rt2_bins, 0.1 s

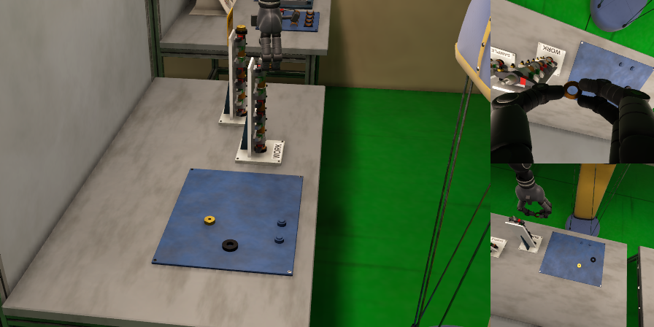R 622 -368 351, 1 0 -100, -13 99 0, 21, tips 0 -24 158, 15 19 160, -15 20 159. Base. Camera 666 1321 1022, 1 -86 -51, -100 -1 0

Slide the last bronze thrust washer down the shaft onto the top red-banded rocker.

0 131 110 132 129 128 124 244 128 128 128 128 128 128 128 128 128 128 128 128
